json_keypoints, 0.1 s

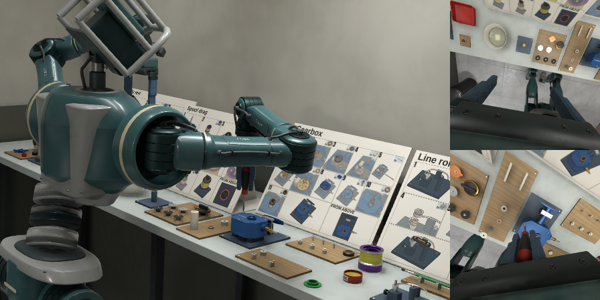R 443 -71 938, 0 0 -100, 67 -74 0, 20. L 330 276 1131, 0 0 -100, 0 -100 0, 110. Base. Camera -811 -1435 1416, 64 74 -20, 76 -64 5
{"right": {"points": [442.7, -71.4, 1058.4, 429.1, -56.0, 938.4, 456.3, -86.0, 938.4]}, "left": {"points": [330.5, 275.6, 1251.3, 330.5, 210.6, 1131.3, 330.5, 340.6, 1131.3]}, "base": [0.0, 0.0, 0.000]}

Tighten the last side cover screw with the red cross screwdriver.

{"right": {"points": [442.6, -71.0, 1058.6, 435.8, -63.3, 938.6, 449.5, -78.4, 938.6]}, "left": {"points": [330.5, 275.8, 1251.2, 330.4, 210.8, 1131.2, 330.5, 340.8, 1131.2]}}
